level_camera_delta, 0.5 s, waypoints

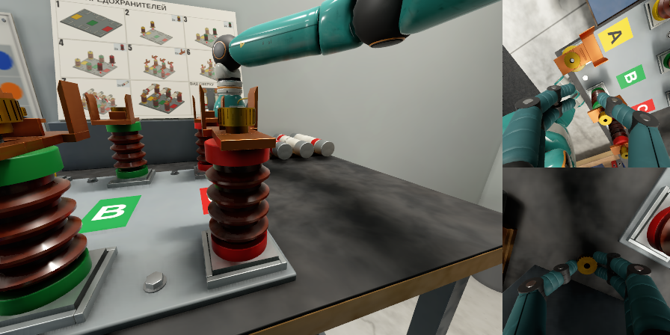R -50 120 500, 0 100 1, -68 1 -73, 21, tips 0 -20 145, 12 18 147, -12 19 147. L -238 -54 88, 0 100 -1, 24 1 97, 30, tips 0 24 145, 12 -23 146, -12 -23 146. Base. Camera 142, 0 29 96, 100 0 0

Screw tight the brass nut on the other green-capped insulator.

R500500500500500500483t500511497i500492498m500494498 L550497515500374501501t500500500i500500500m500500500 B500500500
